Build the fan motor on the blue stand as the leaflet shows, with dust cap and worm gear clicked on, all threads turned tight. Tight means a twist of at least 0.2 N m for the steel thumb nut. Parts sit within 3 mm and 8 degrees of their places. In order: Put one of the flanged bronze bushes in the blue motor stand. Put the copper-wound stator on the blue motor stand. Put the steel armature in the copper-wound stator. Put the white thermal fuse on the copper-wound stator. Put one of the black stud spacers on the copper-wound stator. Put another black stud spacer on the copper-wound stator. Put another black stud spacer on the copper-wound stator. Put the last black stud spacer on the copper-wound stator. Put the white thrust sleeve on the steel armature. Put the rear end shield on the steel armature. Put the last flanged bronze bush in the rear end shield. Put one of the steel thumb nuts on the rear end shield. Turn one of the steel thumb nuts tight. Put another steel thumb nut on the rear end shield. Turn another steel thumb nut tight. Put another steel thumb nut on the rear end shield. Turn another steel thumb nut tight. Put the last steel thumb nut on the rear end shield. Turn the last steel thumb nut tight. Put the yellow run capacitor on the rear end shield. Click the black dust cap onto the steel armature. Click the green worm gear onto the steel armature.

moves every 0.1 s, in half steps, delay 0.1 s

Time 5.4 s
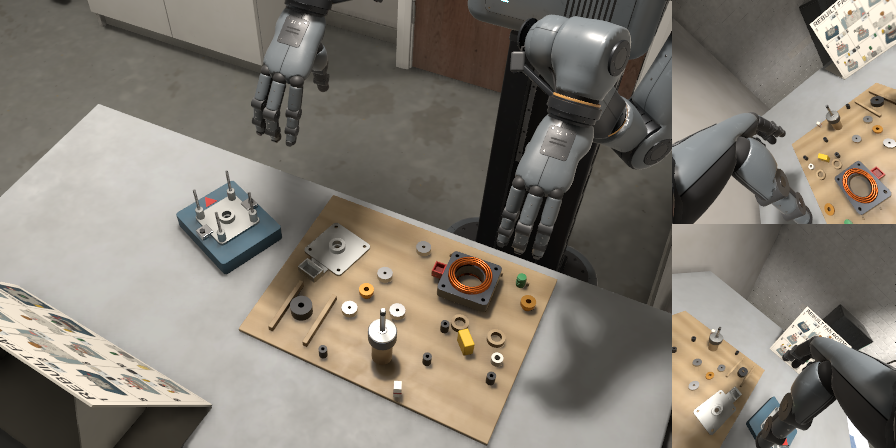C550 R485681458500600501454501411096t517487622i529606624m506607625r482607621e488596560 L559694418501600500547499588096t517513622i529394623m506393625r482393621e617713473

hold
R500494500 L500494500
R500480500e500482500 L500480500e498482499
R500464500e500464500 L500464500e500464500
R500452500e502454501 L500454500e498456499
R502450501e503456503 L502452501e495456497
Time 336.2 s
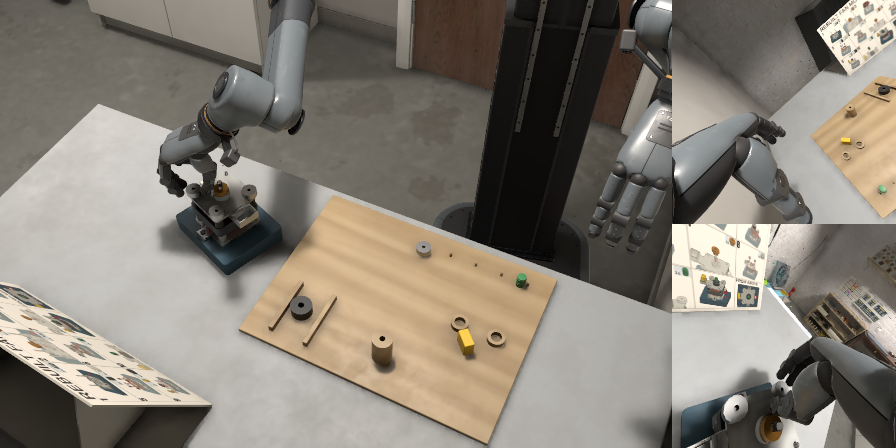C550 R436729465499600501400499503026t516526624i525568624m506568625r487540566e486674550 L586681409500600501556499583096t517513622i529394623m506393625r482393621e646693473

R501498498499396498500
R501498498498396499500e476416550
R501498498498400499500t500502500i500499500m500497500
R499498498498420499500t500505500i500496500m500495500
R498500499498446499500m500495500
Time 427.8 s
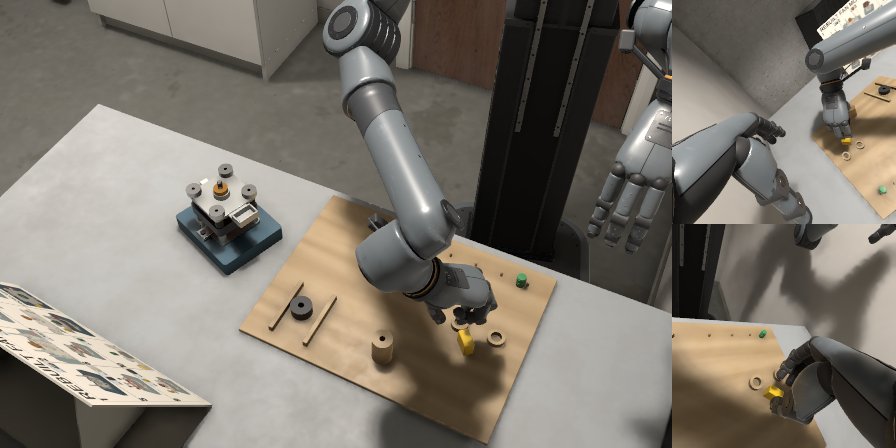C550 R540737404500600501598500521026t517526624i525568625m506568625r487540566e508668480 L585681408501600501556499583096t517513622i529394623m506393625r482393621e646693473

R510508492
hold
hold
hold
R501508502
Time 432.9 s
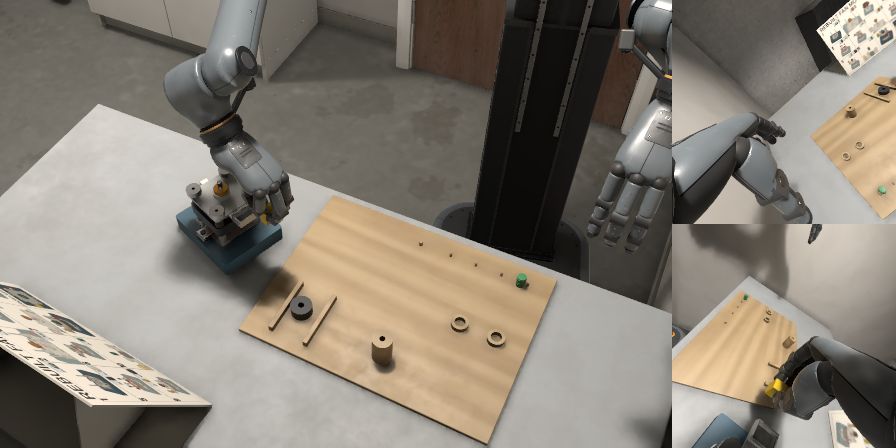C550 R467721448501600499570498428011t516533623i525561624m506561624r486542557e474655546 L585681408500600501556499583096t517513622i529394623m506393625r482393621e646693473

R463506523e499490510
R480514511501502502500
R493514504
hold
hold
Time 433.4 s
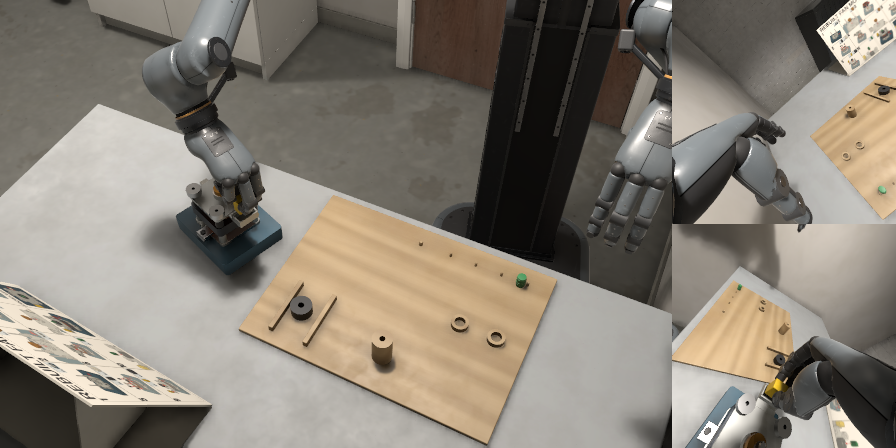C550 R458723454501600499564499423011t516533623i525561624m506561624r486542557e474653549 L585681408501600501556499583096t517513622i529394623m506393625r482393621e646692473

hold
R501500498
R499500496501498498500
R499504496
R499508498502498501500
R500510500
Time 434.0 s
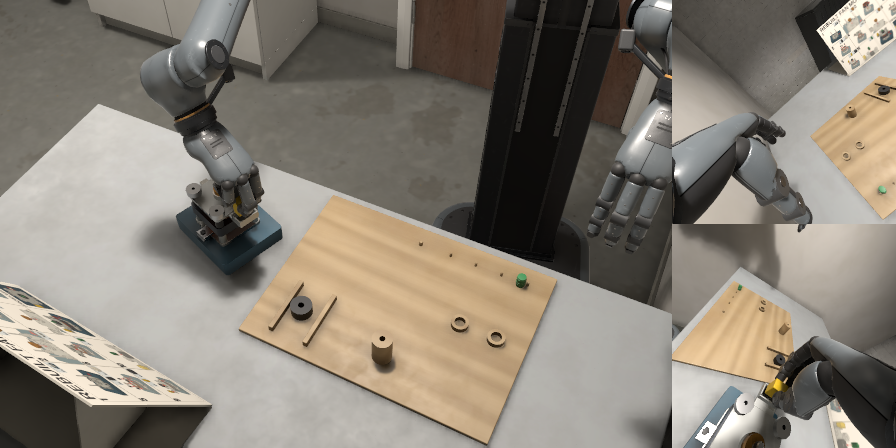C550 R458723453501600499565499424011t516533623i525561624m506561624r486542557e474654548 L585681408500600501556499583096t517513622i529394623m506393625r482393621e646692473

R502510501
R502512501
R500512500
R500510500
R500506500
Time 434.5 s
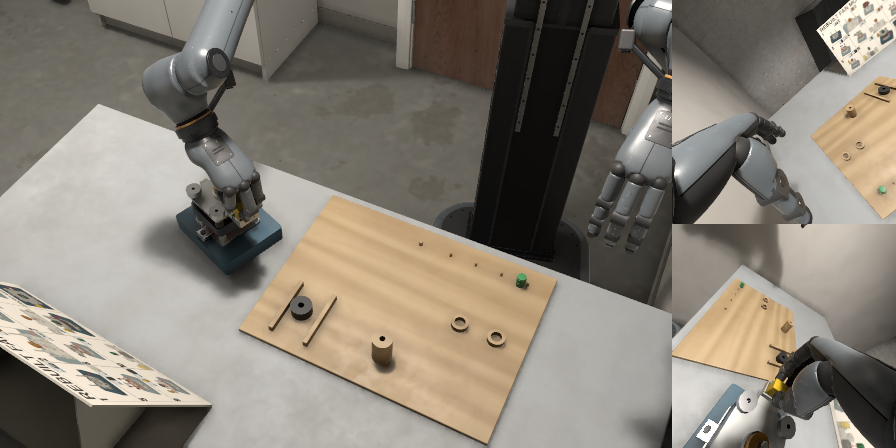C550 R458726453501600500565499424011t516533623i525561624m506561624r486542557e475655547 L585681408500600501556499583096t517513622i529394623m506393625r482393621e646692473

hold
hold
Rt503514495i499493498m500494497
Rt501506498i500497499m500497499
Rt499500500i500501500m500501500
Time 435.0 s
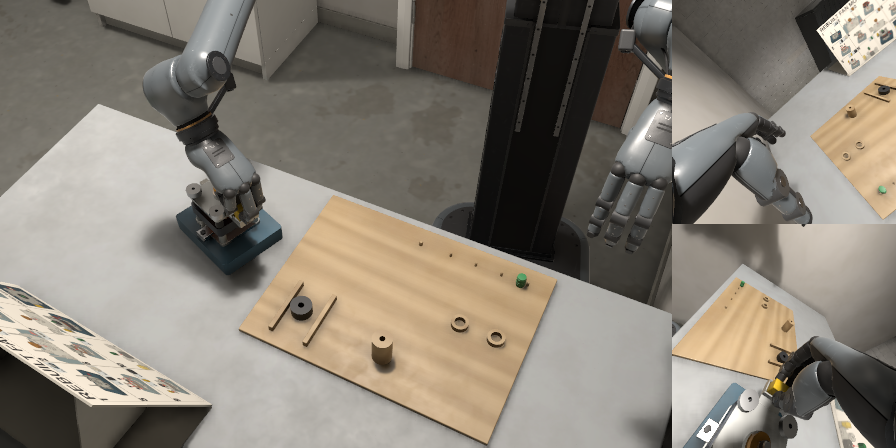C550 R458727453501600500565499424011t517533623i525561624m506561624r486542557e475656546 L585681408500600501556499583096t517513622i529394623m506393625r482393621e646692473

Rt500499500
Rt500499500i500501500m500502500
Rt500498500i500502500m500502500
Rt500496500i500504500m500504500
Rt500497500i500503500m500503500
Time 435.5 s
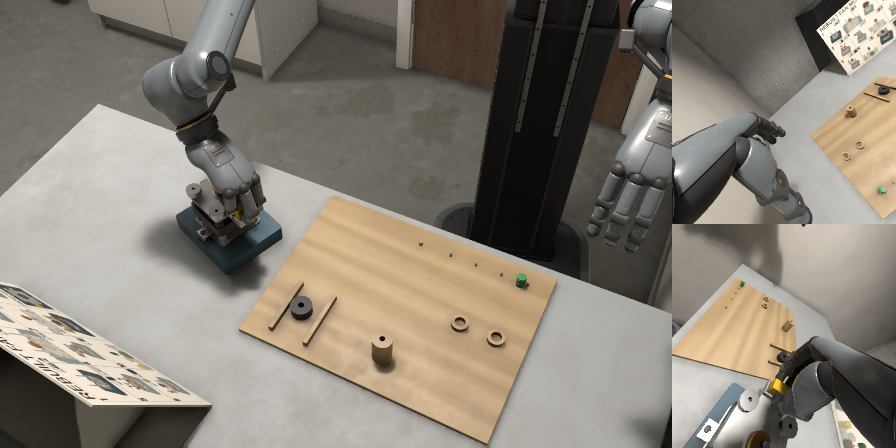C550 R458727453501600500565499424016t516531623i525563625m506563624r486542557e475656547 L585681408500600501556499583096t517513622i529394623m506393625r482393621e646692473

Rr500499504
Rt500499500i500501500r500499505
Rr500499505
Rr500499505
Rr500499505
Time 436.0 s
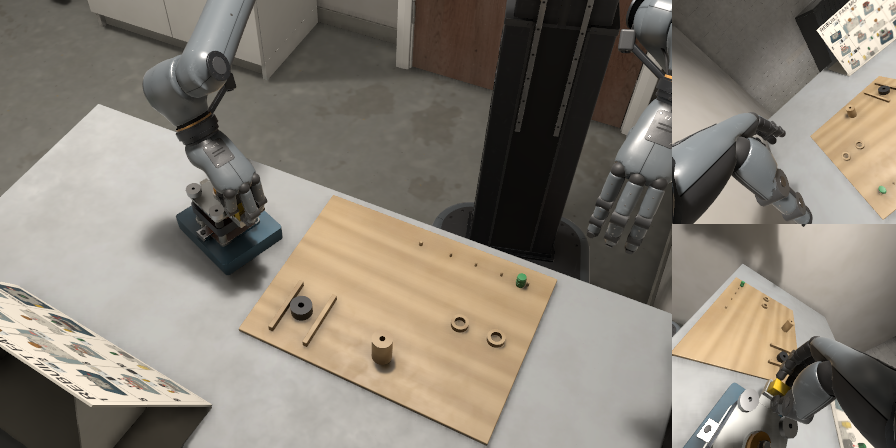C550 R458727453501600500565500424022t516528623i525566625m506566624r487541561e475656547 L585681408500600501556499583096t517513622i529394623m506393625r482393621e646692473

R500490500
R500478500t500499500i500501500m500501500
R502462499500502500500t500493500i501507500m500507500
R505450495500506500500t500490500i501510500m500510500
R513456483498512499500
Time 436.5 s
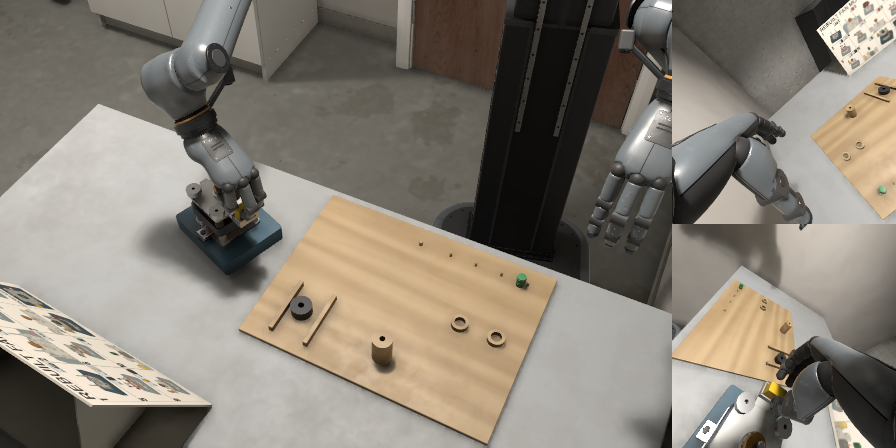C550 R458723453501600500565500424026t516526623i525568625m506568624r487540566e474654548 L585681408501600501556499583096t517513622i529394623m506393625r482393621e646692473

R520478470500520500500
R525500461500530500500
R529516454500536500500
R531528454500536500500
R530532456499536502500
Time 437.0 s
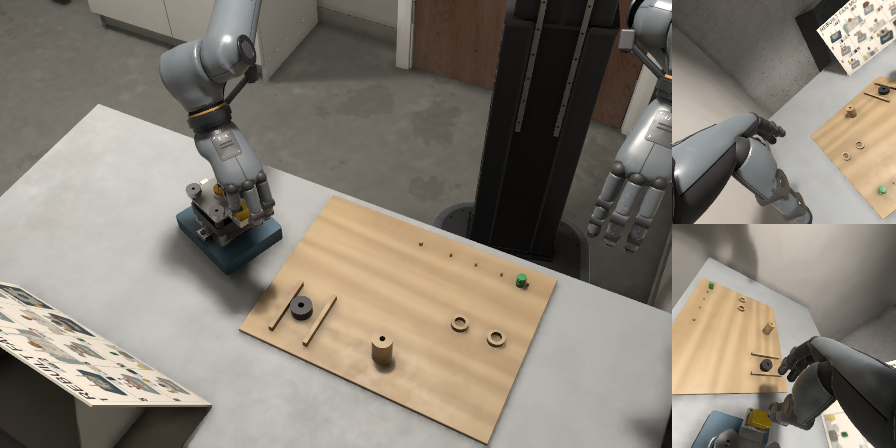C550 R464718445501600500547500412042t516518623i526576625m506576624r487540566e474652548 L585681408501600501556499583096t517513622i529394623m506393625r482393621e646692473

R530534456499538502500
R530538458500538500500
R528540458500538500500
R527542460499536502500
R527542460499536502500
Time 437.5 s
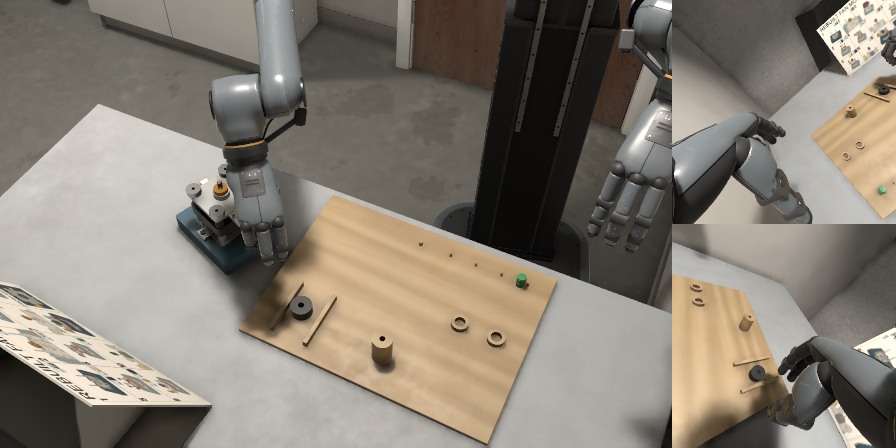C550 R472727433501600501514500401042t516518623i526576625m506576624r487540566e476660543 L585681408501600501556499583096t517513622i529394623m506393625r482393621e646692473

R527540462499538502500
R526540465499536502500
R523538469499530502500
R517534476499520502500
R512528485500510500500
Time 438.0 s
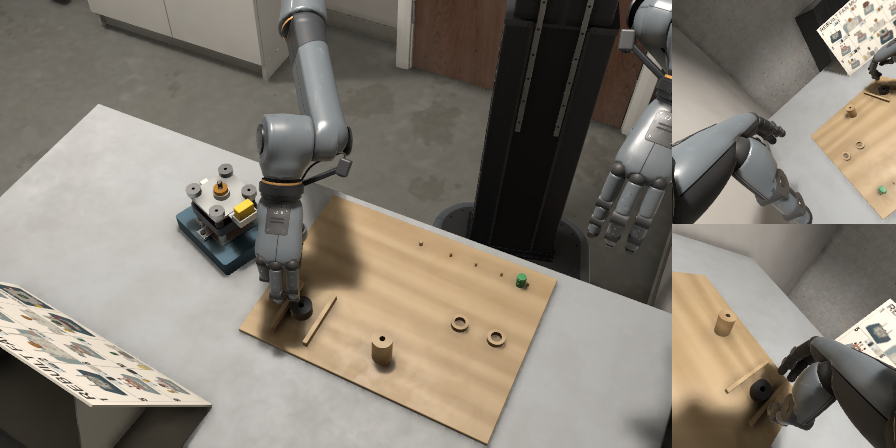C550 R479738423500600500482500402042t516518623i526576625m506576624r487540566e486676536 L585681408501600501556499583096t517513622i529394623m506393625r482393621e646692473

R506518493500504500500
hold
hold
hold
hold
R500508500
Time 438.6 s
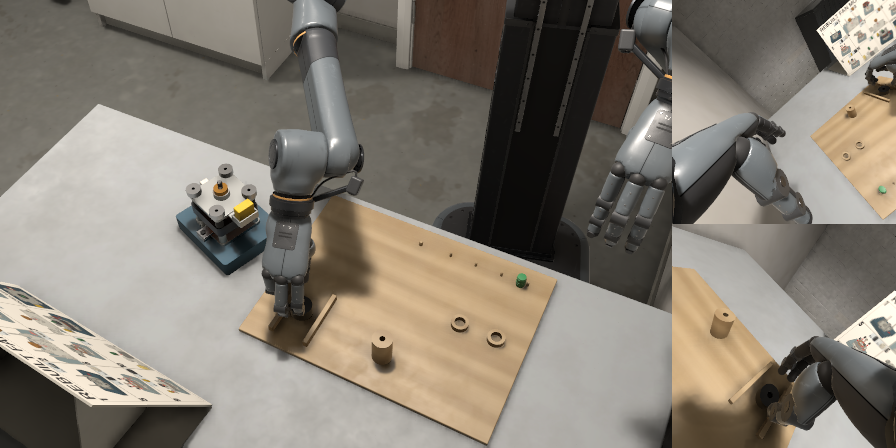C550 R480742421500600500477500403042t516518623i526576625m506576624r487540566e489680533 L585681408500600501556499583096t517513622i529394623m506393625r482393621e646692473

R502518499
R503532497
R503540497
R502534501
R502524501
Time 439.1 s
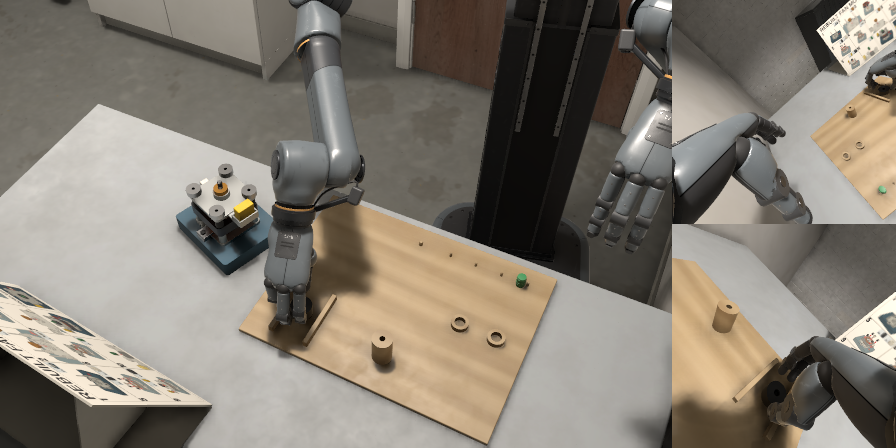C550 R481748420500600500477500403042t516518623i526576625m506576624r487540566e491682532 L585681408500600501556499583096t517513622i529394623m506393625r482393621e646692473

hold
R500504500
hold
Rt501506500i500495500m500495500
hold
Ri500495500m500495500
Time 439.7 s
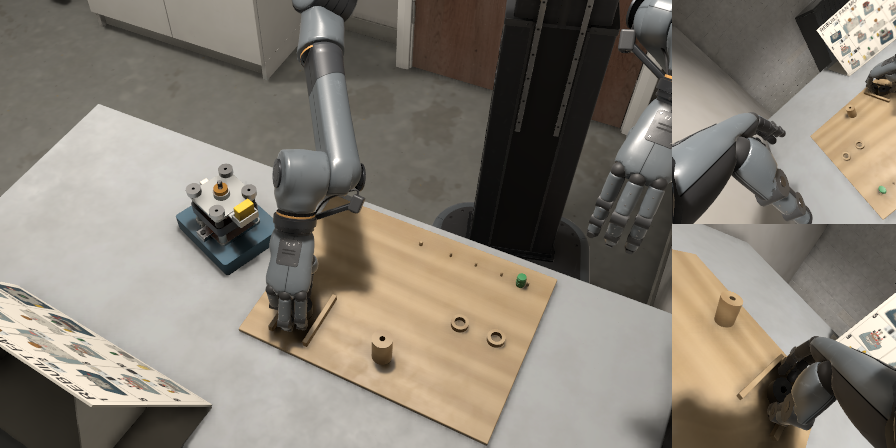C550 R481751420500600500477500403040t516519623i526575625m506575624r487540566e492683531 L585681408500600501556499583096t517513622i529394623m506393625r482393621e646692473

Rt500504500i500495500m500495500
Ri500495500m500495500
Rt500499500i500499500m500499500
Rt500508498i500498499m500498498r500500499
Rt501516496i500495498m500495497r500500497
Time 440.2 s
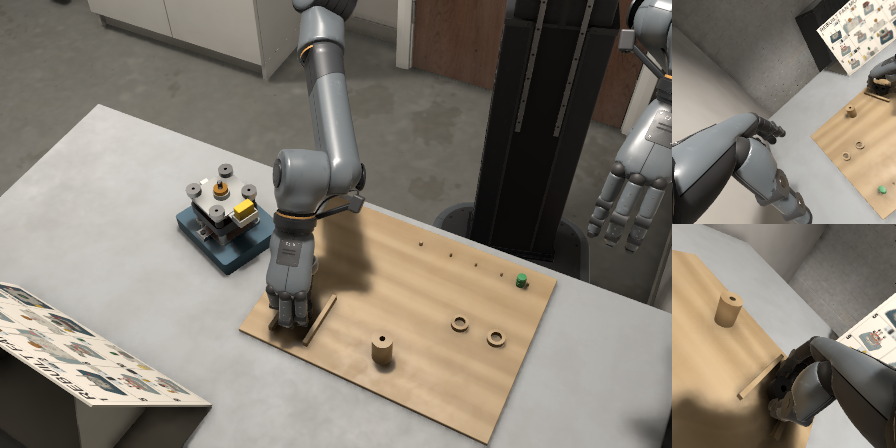C550 R481751420500600500477500403031t517522624i526569625m506569625r487540566e492683531 L585681408500600501556499583096t517513622i529394623m506393625r482393621e646692473

Rt502520495i499492498m500492497
Ri499491498r500500497
Rm500491497r500500497
Rr500500497
Rr500500497
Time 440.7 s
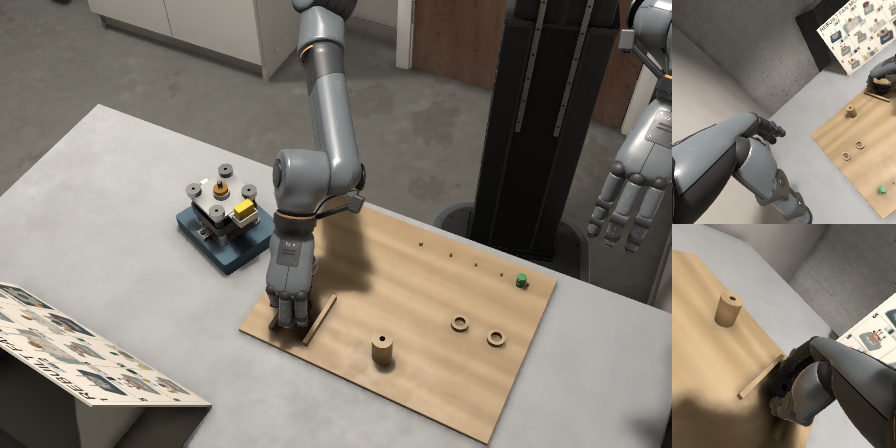C550 R481751420500600500477500403028t517525623i526570624m506570624r487540563e492683531 L585681408500600501556499583096t517513622i529394623m506393625r482393621e646692473

hold
Rm500491498r500501497
hold
hold
R500486500m500491497r500501499
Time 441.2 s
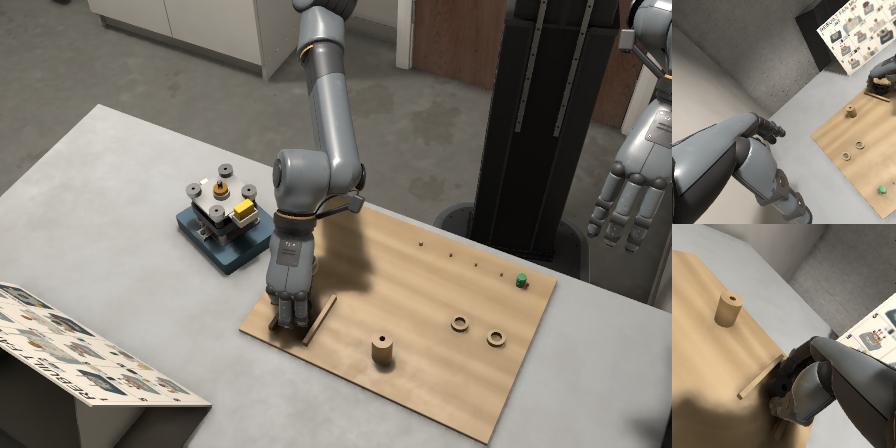C550 R481751420500600500477500403028t517525623i526569624m506569624r487541558e492683531 L585681408500600501556499583096t517513622i529394623m506393625r482393621e646692473

R499470502500502500500
R493450511500504500500
R484436523500508500500
R473428538500516500500
R462430556500522500500
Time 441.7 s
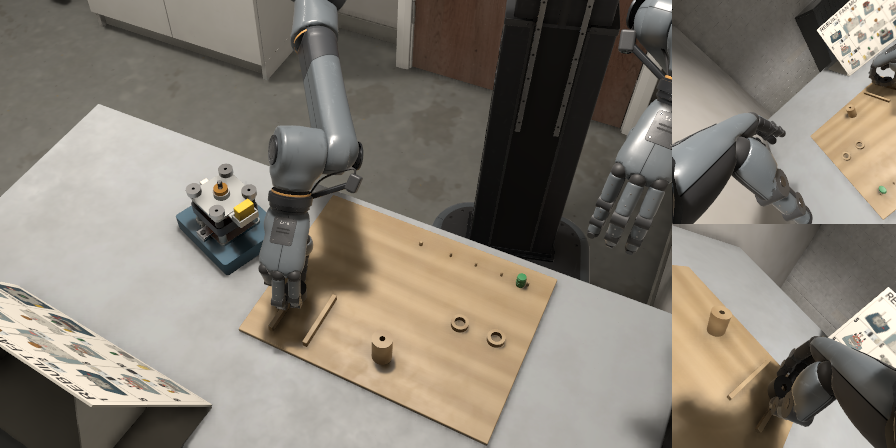C550 R479740423500600500473500404028t517525623i526569624m506569624r487542557e489680535 L585681408500600501556499583096t517513622i529394623m506393625r482393621e646692473

R453432566500526500500
R450436570501526498500
R449440575501526498500
R446448577498526499500
R446456579500526500500
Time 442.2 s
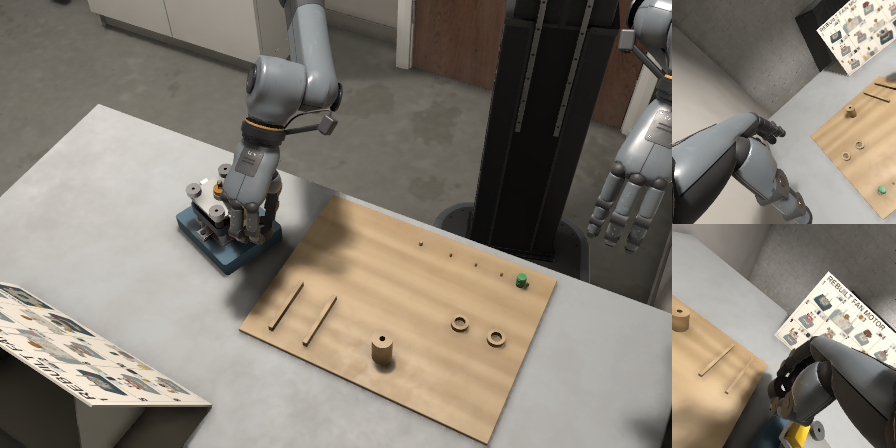C550 R465722442501600499451499413028t517525623i526569624m506569624r487542557e486673552 L585681408500600501556499583096t517513622i529394623m506393625r482393621e646692473

R445464581501524498500
R446474579500524500500
R450488571500522500500e514482549
R460510556500516500500
R474530535500508500500
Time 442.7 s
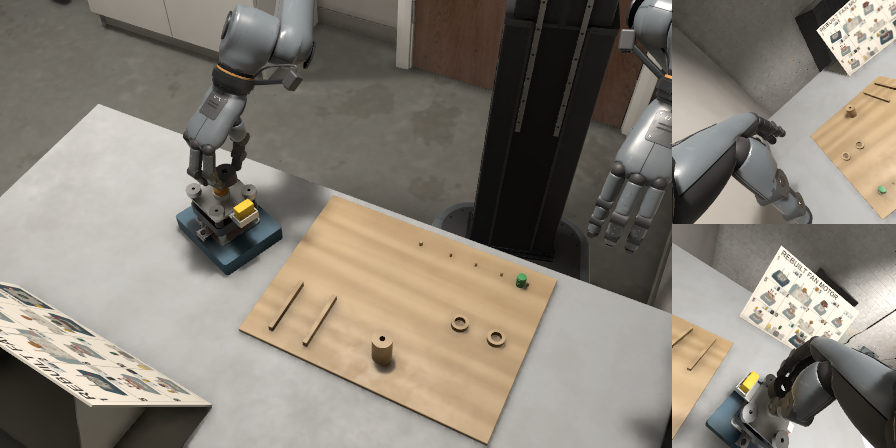C550 R451715462501600498433499426028t517525623i526569624m506569624r487542557e489667568 L585681409500600501556499583096t517513622i529394623m506393625r482393621e646692473

R487538517
R497534505
R500518500
hold
hold
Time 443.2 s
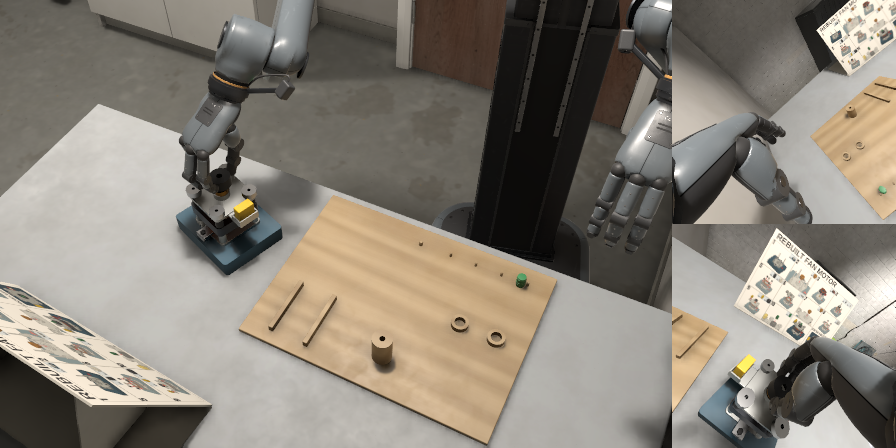C550 R449723465501600498431499427028t517525623i526569624m506569624r487542557e492669571 L585681408500600501556499583096t517513622i529394623m506393625r482393621e646693473

hold
R501504498
R497508495499500502500
R497510497
R498510499
R500510500
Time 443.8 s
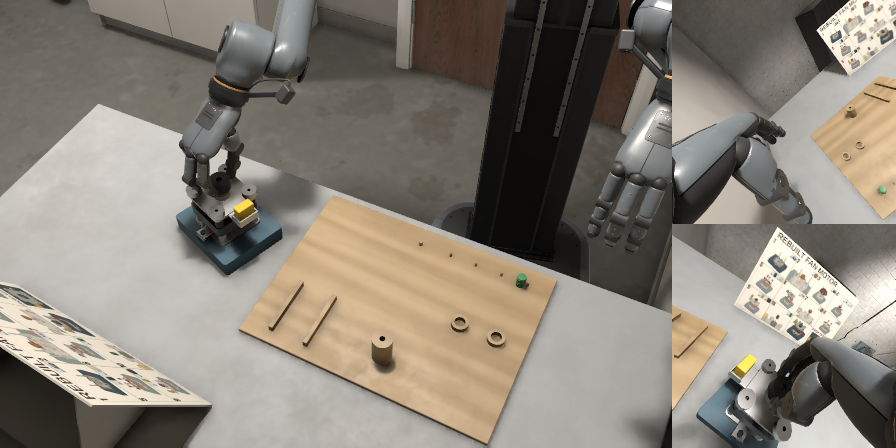C550 R448724465500600498431498427028t517525623i526569624m506569624r487542557e492669570 L585681408500600501556499583096t517513622i529394623m506393625r482393621e646693473

R500510500
R500512500
R500512500
R502512501
R502510501
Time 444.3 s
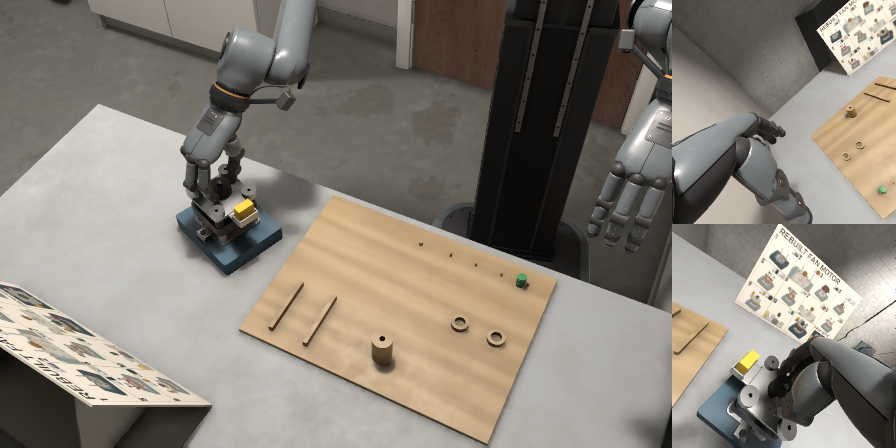C550 R448727465500600498431498427028t517525623i526569624m506569624r487542557e493671570 L585681408500600501556499583096t517513622i529394623m506393625r482393621e646693473

R500506500
R500500500
hold
R500500500
hold
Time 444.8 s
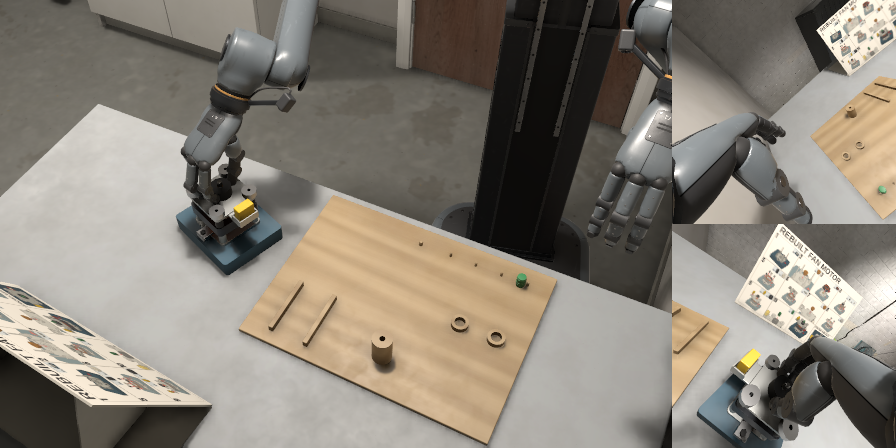C550 R448728465500600498431498427028t517525623i526569624m506569624r487542557e493671569 L585681408500600501556499583096t517513622i529394623m506393625r482393621e646693473

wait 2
Rt502521494i499489497m500489496r500501500
R500506500t503528490i499485496m500486494
R500512500t503529490m500485495
R500516500t503530490i499484496m500485495
R500520500
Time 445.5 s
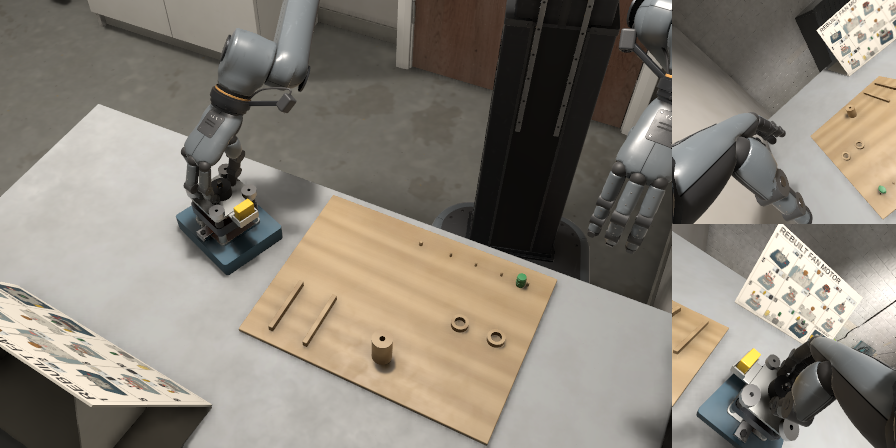C550 R448728465500600497431498427027t517525623i526569624m506569624r486543557e493671569 L586680409500600501556499583096t517513622i529394623m506393625r482393621e646692473

R500524500
R500526500t503530489
R500526500
hold
hold
R499508498501500498500
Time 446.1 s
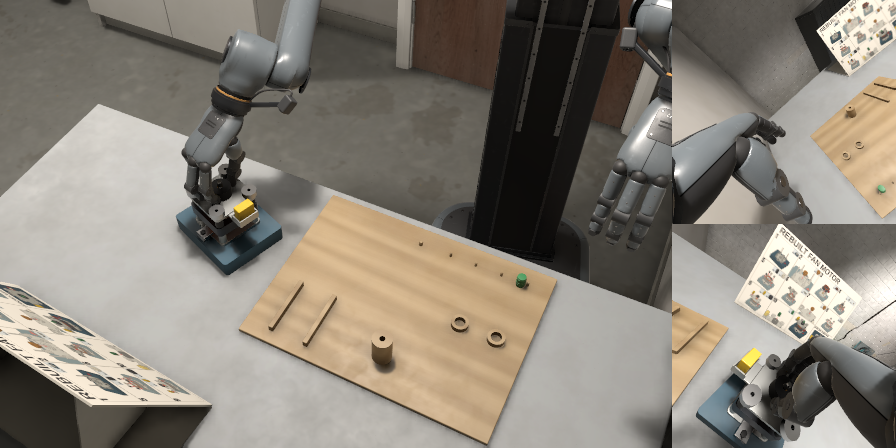C550 R448729465499600497431497427026t516525623i525568624m506569624r486543557e493672569 L586680409500600501556499583096t517513622i529394623m506393625r482393621e646693473

R500510500
R500508500
R502502501
hold
hold
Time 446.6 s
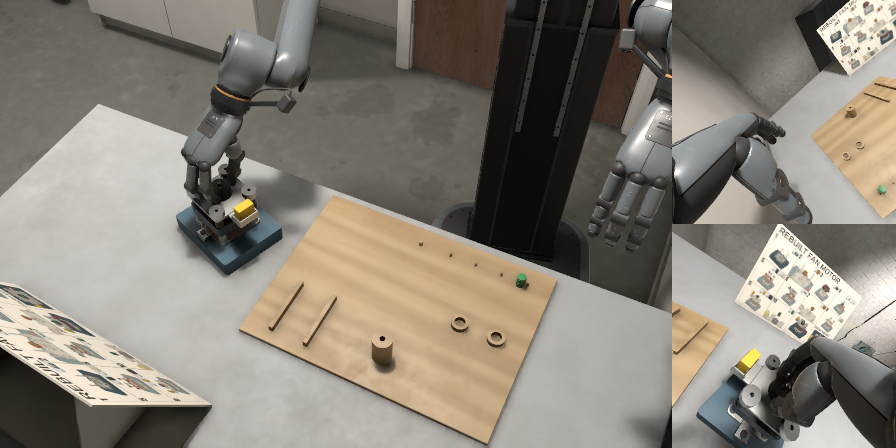C550 R448728465500600497431498427027t516525623i525568624m506569624r486543557e493672569 L585681409500600501556499583096t517513622i529394623m506393625r482393621e646693473

hold
R502500499
R500496500
R500496500
L500500500
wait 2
Rt503524493i499488497m500488496
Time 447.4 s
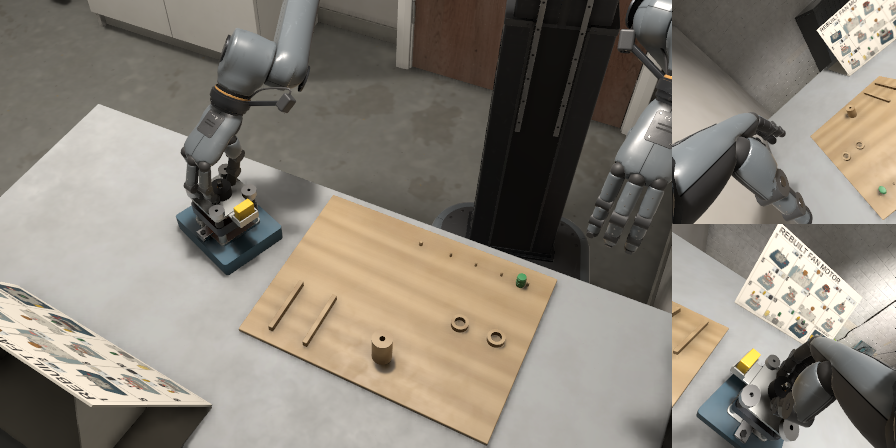C550 R448728465500600497431498427027t516525623i525568625m506569624r486543557e493672570 L585681408501600501556499583096t517513622i529394623m506393625r482393621e646693473

R502498501t501508498i500496499m500496499
Rt500499500i500501500m500501500
Rt500499500i500501500m500501500
R500500500502500501500t500499500i500501500m500501500
R500498500t500498500i500502500m500502500
R502486501t500494500i500505500m500505500r500499501
R502470499t500500501i500497500m500497500r500497510 L502500501
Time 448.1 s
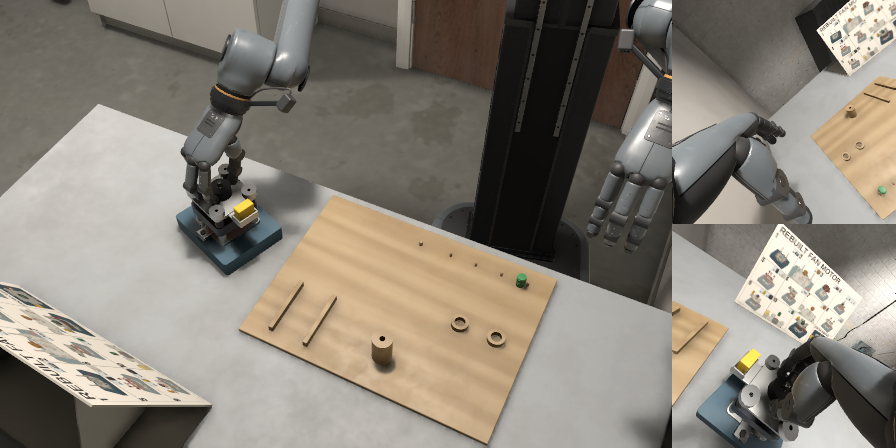C550 R448728465500600498431498427033t516522623i526571625m506571625r486543557e493671569 L585681408500600501556499583096t517513622i529394623m506393625r482393621e646692473

R507454496t501507499i500495499m500495499
R518444494500498500500t502521496i499489498m500489497r500499504
R542456489500496500500t500504500i500497500m500497500r500500502
R567480481500492500500t500502500i500499500m500498500r500500501
R588502474500488500500t501511497i500494498m500494498r500501499e505508497
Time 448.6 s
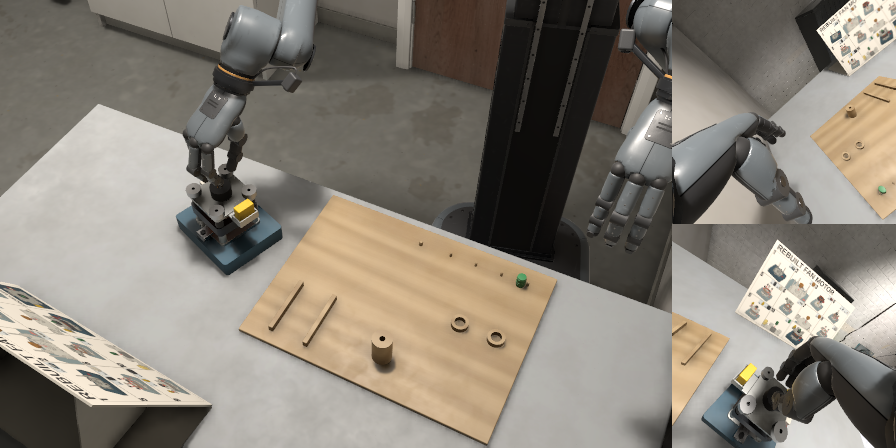C550 R453717463500600497432498426015t517533622i525565624m506565623r487540565e492669571 L585681409501600501556499583096t517513622i529394623m506393625r482393621e646693473

R599514469502484499500t500499500i500499500m500499500r500500501
R604520468502482499500t499494501i500503501m500503501r500500501
R601520469500482500500t499490503m500505502
R603520470500482500500
R603520470500482500500
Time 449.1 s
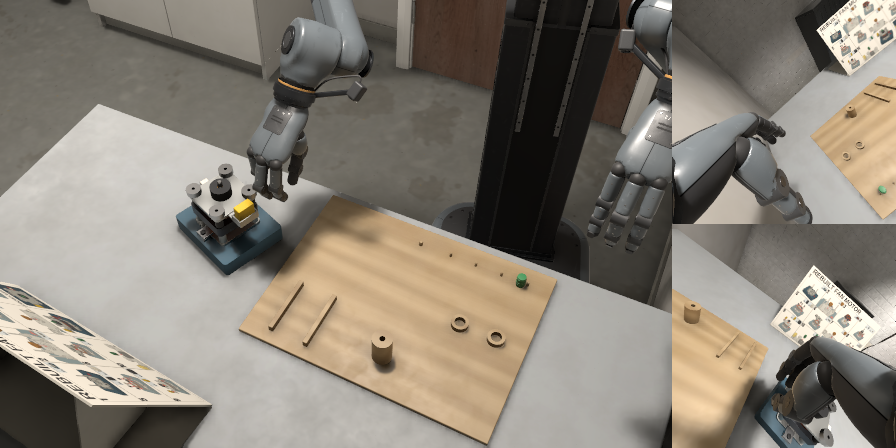C550 R476719457500600498442499419019t517530622i525565624m506565624r487540567e494673568 L585681408501600501556499583096t517513622i529394623m506393625r482393621e646693473

R601522469501484498500
R601522469501484498500e509528465
R603520470500482500500e508528461
R601520471500482500500e513530458
R601522471502482499500
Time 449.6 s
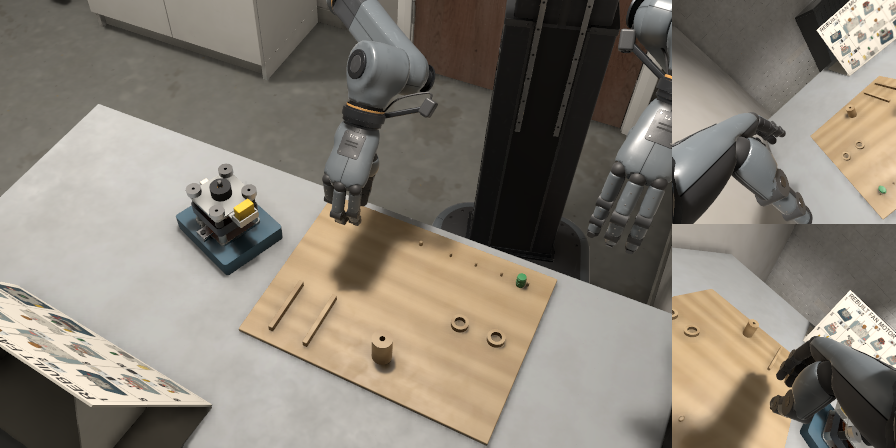C550 R507725448500600498457499410024t517527624i525567624m506567624r487540567e497681559 L585681408501600501556499583096t517513622i529394623m506393625r482393621e646693473

R603522470502482499500
R603520470500482500500
R601520469500484500500
R601520469501484498500
R601520469501482498500
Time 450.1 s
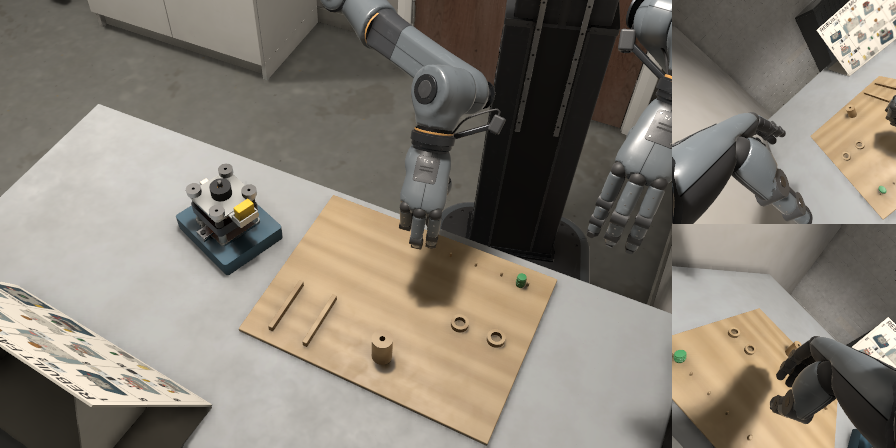C550 R535731440500600500472499404024t517527624i525567624m506567624r487540567e504691546 L585681408501600501556499583096t517513622i529394623m506393625r482393621e646693473

R603522472501482498500e533520445
R601522471500484500500
R594524473500486500500
R583524475500490500500
R558520483
